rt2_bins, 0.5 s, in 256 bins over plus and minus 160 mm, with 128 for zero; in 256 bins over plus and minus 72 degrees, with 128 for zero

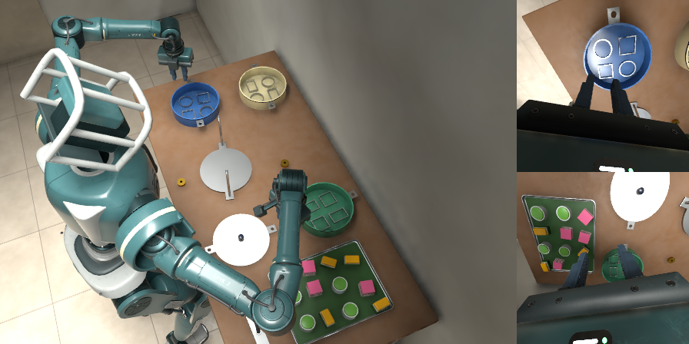R 364 -320 246, -1 0 -100, 0 100 0, 48. L 463 376 169, -1 0 -100, 70 -72 0, 28. Base. Camera -53 -742 1435, 32 42 -85, 78 -62 -1

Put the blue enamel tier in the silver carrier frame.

0 128 128 128 128 128 128 143 190 99 80 128 129 164 190 128 128 128
